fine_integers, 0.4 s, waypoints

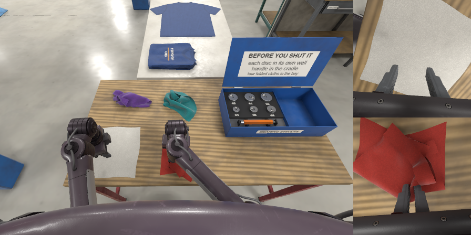R 413 3 42, 2 0 -100, 6 100 0, 9. L 402 304 87, 7 0 -100, 94 35 6, 50. Base. Head 0 56. Camera 125 1 750, 56 0 -83, 0 -100 0
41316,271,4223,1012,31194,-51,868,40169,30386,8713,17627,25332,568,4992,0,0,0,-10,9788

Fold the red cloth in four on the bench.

42196,355,2837,989,31418,-91,549,40176,30381,8701,17628,25334,566,4991,2,11,2,-6,9787
